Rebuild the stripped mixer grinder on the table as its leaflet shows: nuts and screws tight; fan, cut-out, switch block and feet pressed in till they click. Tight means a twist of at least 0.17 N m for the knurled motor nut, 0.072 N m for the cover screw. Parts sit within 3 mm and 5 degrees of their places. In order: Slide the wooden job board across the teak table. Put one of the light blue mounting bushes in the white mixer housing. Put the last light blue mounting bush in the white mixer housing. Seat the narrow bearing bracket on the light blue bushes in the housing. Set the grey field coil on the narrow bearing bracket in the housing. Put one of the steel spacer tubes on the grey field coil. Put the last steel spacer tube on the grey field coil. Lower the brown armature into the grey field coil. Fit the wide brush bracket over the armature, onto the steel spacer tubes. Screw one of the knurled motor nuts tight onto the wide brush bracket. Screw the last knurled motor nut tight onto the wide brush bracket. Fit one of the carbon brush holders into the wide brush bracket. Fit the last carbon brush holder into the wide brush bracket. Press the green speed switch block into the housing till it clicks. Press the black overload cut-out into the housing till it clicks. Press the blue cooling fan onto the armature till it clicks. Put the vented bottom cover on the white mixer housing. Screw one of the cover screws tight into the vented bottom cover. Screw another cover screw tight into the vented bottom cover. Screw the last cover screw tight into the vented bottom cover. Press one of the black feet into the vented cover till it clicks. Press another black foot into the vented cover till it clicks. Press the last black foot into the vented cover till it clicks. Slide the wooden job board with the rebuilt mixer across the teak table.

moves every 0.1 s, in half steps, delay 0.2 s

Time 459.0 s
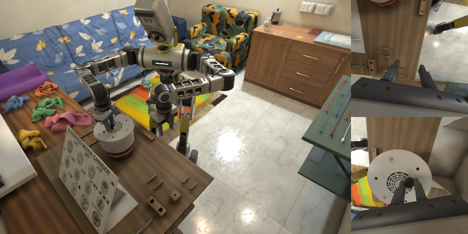C542 R418673424500600501466500406024e381629485 L486673418500600500575500566050e552621445

R501512487
R499506496
R500502500
hold
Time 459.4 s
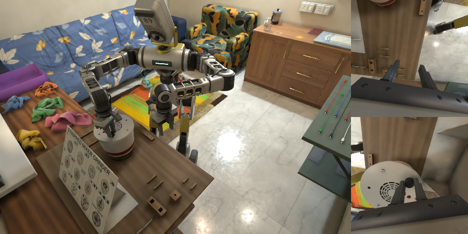C542 R420675417499600500466500406024e387629481 L486673418500600500575500566050e552621445

hold
R498504501
R499508503
R499510503
R500510500
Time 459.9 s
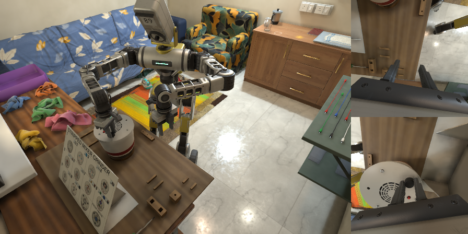C542 R420676417499600500466499406024e387630481 L486673418500600500575500566050e552621445

R500510500
R500510500
hold
hold
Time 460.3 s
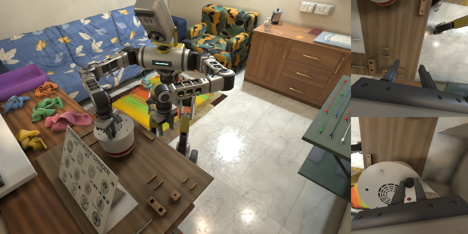C542 R420678418499600500466500406024e387631481 L486673418500600500575500566050e553621445

hold
R500506500
R500512500501498497500
R500514500
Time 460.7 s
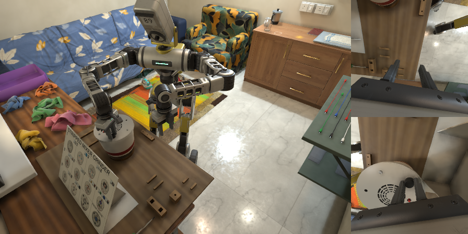C542 R420679418499600500466499406024e387631481 L486673418500600500575500566050e553621445

R500518500
R500522500
R500524500
R500524500
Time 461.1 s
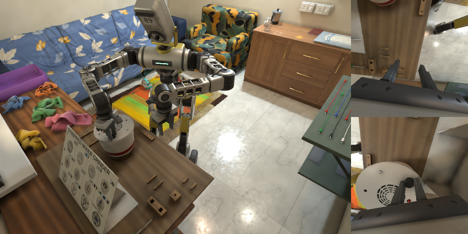C542 R420679418501600499467499406023e386632481 L486672418500600500575500566050e552621445

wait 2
R500512500502500499500
R500502500502500499510
R500500500499500498507
R500498500
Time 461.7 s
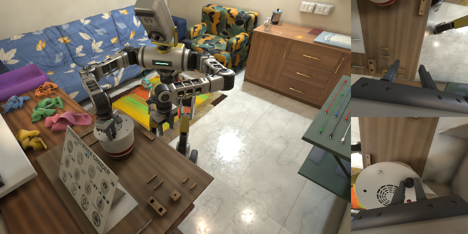C542 R420679418501600499467499406024e386632481 L486673418500600500575500566050e553621445

hold
hold
hold
R500478500
R498458504500500500503
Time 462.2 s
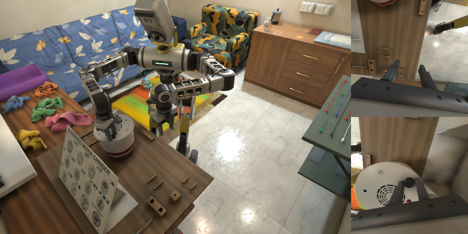C542 R420679418501600498467499406030e386632482 L486673418500600500575500566050e553621445

R489466527
R477488555
R465500580503500501500
R461502595503500501504
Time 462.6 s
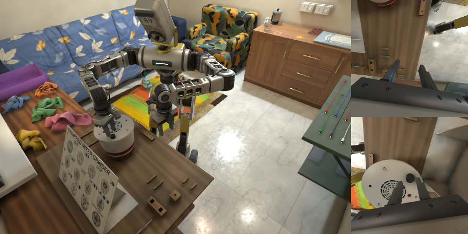C542 R419673420501600498467499406033e384629483 L486673418500600500575500566050e553621445

R458500602
R456500603502502499503
R456500603
R458502602
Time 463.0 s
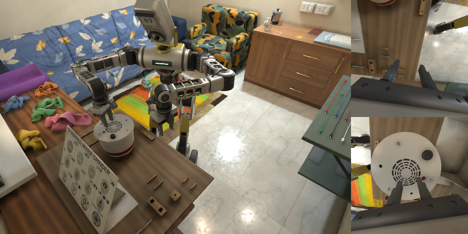C542 R411673439501600499467499406037e370630497 L486673418500600500575500566050e553621445

R458504602503500501500e456500598
R458510602503502501504e464498603
R459524599
R461540595
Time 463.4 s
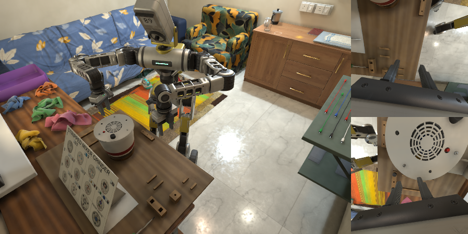C542 R402673460501600499466499406040e359631517 L486673418500600501575500566050e553621445

R464556585
R468570578501500502500
R472580568
R474586561503500501503
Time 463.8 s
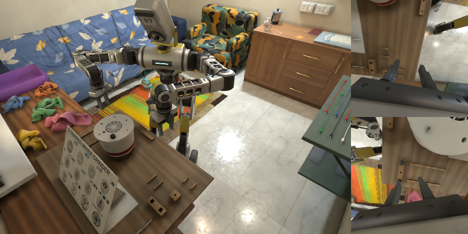C542 R394681480501600499465500406044e354633540 L486673418500600500575500566050e553621445

R475588559
R476586557500502500500
R481576550
R484564537
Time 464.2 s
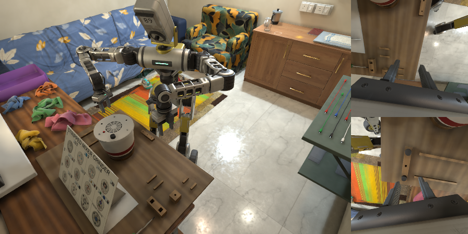C542 R388700494500600501465501406047e355635557 L486673418500600500575500566050e553621445

R490548521
R495534511
R498518504
hold
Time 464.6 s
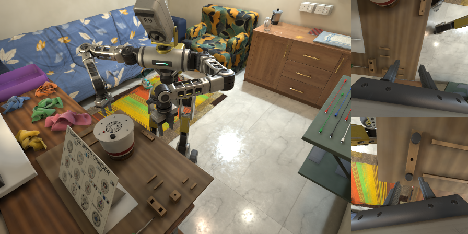C542 R385714502500600500464500407047e357633564 L486673418500600500575500566050e553621445

hold
hold
R502514499
R499528498
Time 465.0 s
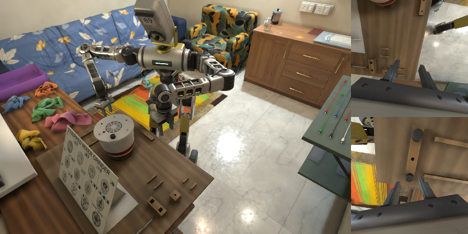C542 R385716503500600500464500407047e357634563 L486673418500600500575500566050e553621445

R500532500
R500528500
R500522500
R500516500
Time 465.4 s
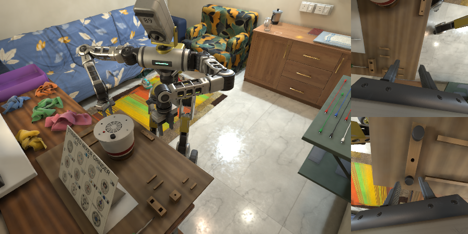C542 R385721502500600500464500407047e356635561 L486673418500600500575500566050e553621445

hold
R500502500
hold
hold
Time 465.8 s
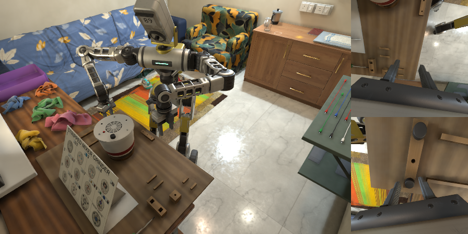C542 R385724502500600500464500407047e356636559 L486673418500600500575500566050e553621445

R500500500500502500460
R500500500500502500460
R498500501500500500460
R497500499500500500490
R499500498500500500490
R499500498500500500490
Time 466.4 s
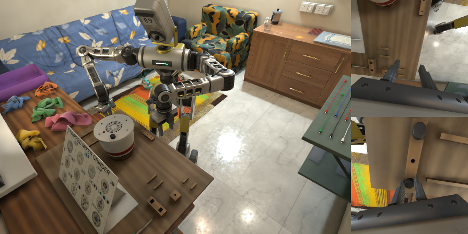C542 R385724502500600500463500407024e356635560 L486673418500600500575500566050e553621445

hold
hold
R500486500
R501472497
R508454490
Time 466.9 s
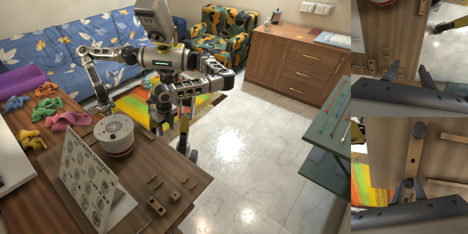C542 R384724503500600500463501407024e356636559 L486673418500600500575500566050e553621445

R516442481500496500500
R524424474501494502500
R527410469501494502500
R529404465500494500500
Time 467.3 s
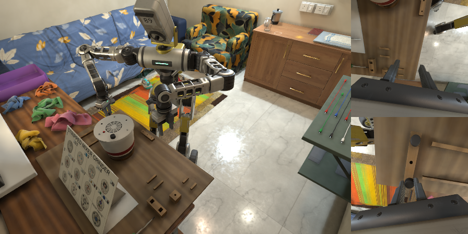C542 R386713500500600500465500406024e356634561 L486673418500600500575500566050e553621445

R529404465500494500500
R533406463502494499500
R537408458502492499500e492492428 Le500502500
R546420447500492500500
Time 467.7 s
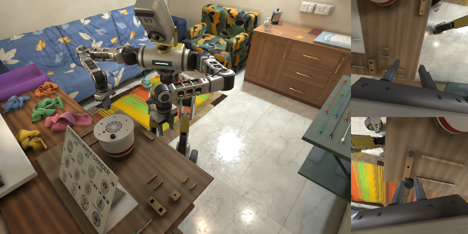C542 R394690491499600500470500405024e354635552 L486673418500600500575500566050e552621445

R554432437500490500500
R561452426502490499500
R565470421500488500500
R568486419500488500500
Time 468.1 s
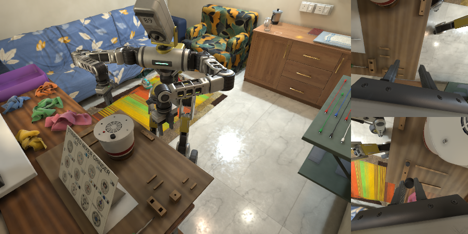C542 R403676481499600500476500403024e354633536 L486673418500600500575500566050e553621445

R570496418499488498500e543488393
R570500418499488498500
R568500419497490499500
R561502429497490499500
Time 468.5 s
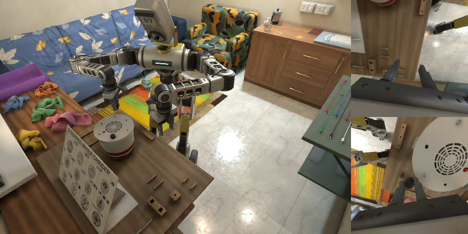C542 R418673463500600501484501401024e361630511 L486673418500600500575500566050e553621445

R550504442499492498500
R532508461500494500500
R519514478
R508512490
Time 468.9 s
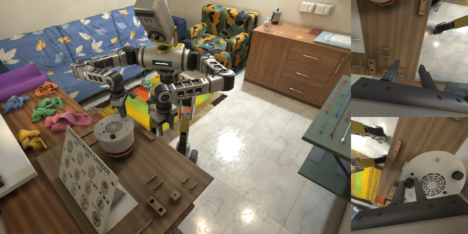C542 R430674449500600501491501400024e374629492 L486673418500600500575500566050e553621445

hold
hold
hold
hold
hold
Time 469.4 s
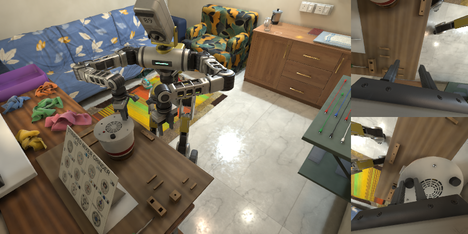C542 R431675447500600501491500400024e375630491 L486673418500600500575500566050e553621445

R500504500499500498500
R500508500
R501510502
R501510502
R498510501
R498510501
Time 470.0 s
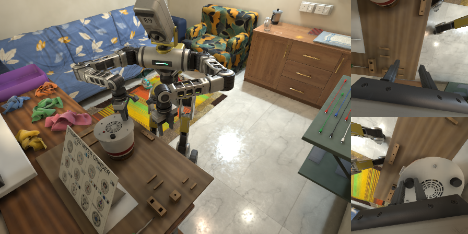C542 R431677448500600500491500400024e375631492 L486673418500600500575500566050e553621445

R500506500
hold
hold
R500506500
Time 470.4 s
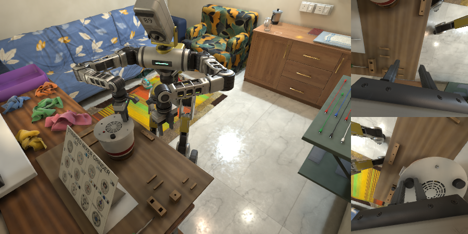C542 R431679448500600500491500400024e374632492 L486673418500600500575500566050e553621445

R500512500
R500514500
R500518500
R500522500
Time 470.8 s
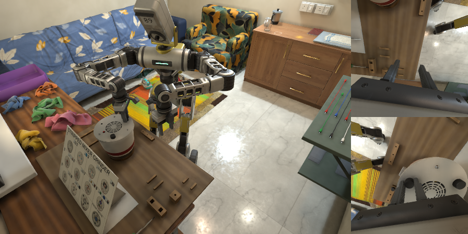C542 R431679448500600500491500400024e374632492 L486672418500600500575500566050e553621445

R500524500
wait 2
R500512500
R500502500500500500510
R500500500500500500508
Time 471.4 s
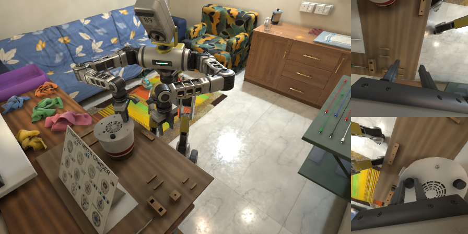C542 R431679448500600500491500400024e374632492 L486673418500600500575500566050e553621445

hold
hold
hold
hold
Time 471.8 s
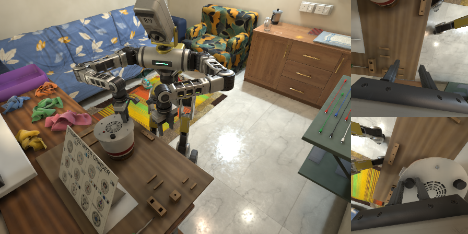C542 R431679448500600500491500400032e374632492 L486673418500600500575500566050e553621445

R500476500
R498458504500500500503
R485466520
R467488544500500500504
R450498566
